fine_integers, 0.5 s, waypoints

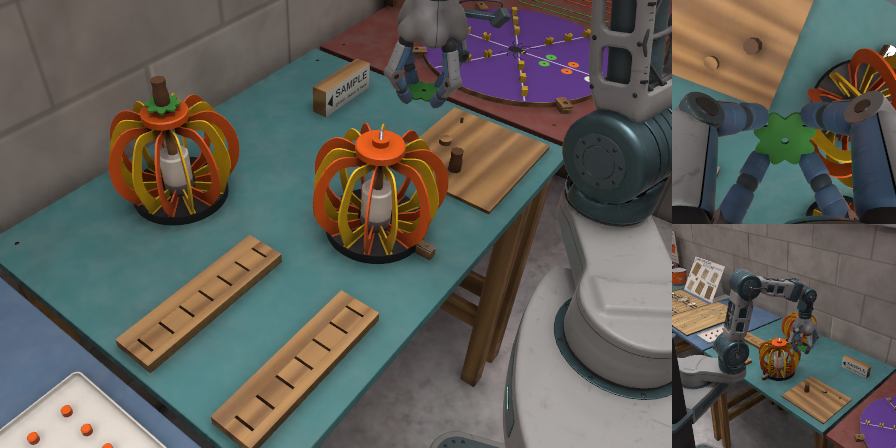R 383 -365 199, 1 -1 -100, 68 73 0, 46, tips 0 -32 157, 33 0 157, 0 34 157, -32 0 157. Base. Camera 249 542 748, 22 -70 -69, -95 -30 1
38338,-36544,19910,11507,29099,-70,4610,0,-3159,15668,3288,0,15679,0,3351,15727,-3233,0,15690,0,0,0

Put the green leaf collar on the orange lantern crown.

41157,-25663,23751,11525,29171,32,3128,0,-1988,15182,1502,0,14958,0,1445,14981,-1458,0,14968,-29,1,1
